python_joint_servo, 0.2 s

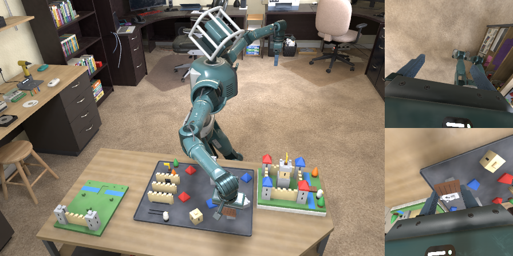R joints 112 95 -109 48 -80 104 47, 235 -708 124, 1 31 -95, -100 4 0, 54. L joints 120 71 -88 110 -69 115 -135, 358 342 315, 0 0 -100, 0 -100 0, 110. Torso joints 412. Base. Camera 331 -1427 1006, -24 79 -57, 96 26 -5
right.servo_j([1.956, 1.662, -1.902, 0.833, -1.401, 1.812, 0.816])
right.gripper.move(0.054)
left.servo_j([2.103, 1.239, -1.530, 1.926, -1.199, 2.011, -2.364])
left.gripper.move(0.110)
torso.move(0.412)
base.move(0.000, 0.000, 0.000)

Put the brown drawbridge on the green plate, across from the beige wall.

right.servo_j([1.955, 1.663, -1.902, 0.834, -1.401, 1.812, 0.815])
right.gripper.move(0.043)
left.servo_j([2.104, 1.240, -1.530, 1.928, -1.198, 2.011, -2.363])
base.move(-0.001, 0.000, -0.003)
